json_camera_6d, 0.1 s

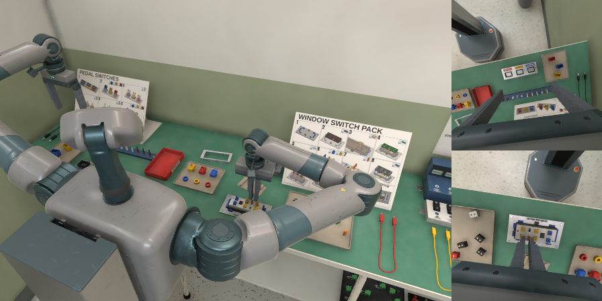R 104 172 1221, 3 77 64, -93 -21 30, 10. L -608 -162 1296, 3 77 64, -91 -25 34, 128. Base. Camera 992, -3 -77 -64
{"right": {"position": [0.104, 0.172, 1.221], "rotation": [-0.365, 0.604, -0.708, -0.931, -0.215, 0.296], "gripper": 0.010}, "left": {"position": [-0.608, -0.162, 1.296], "rotation": [-0.422, 0.589, -0.689, -0.906, -0.251, 0.340], "gripper": 0.128}, "base": [0.000, 0.000, 0.000]}

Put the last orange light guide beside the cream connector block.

{"right": {"position": [0.150, 0.182, 1.207], "rotation": [-0.421, 0.589, -0.690, -0.907, -0.251, 0.340], "gripper": 0.010}, "left": {"position": [-0.607, -0.162, 1.295], "rotation": [-0.422, 0.590, -0.688, -0.906, -0.252, 0.339], "gripper": 0.128}, "base": [0.000, 0.000, 0.000]}
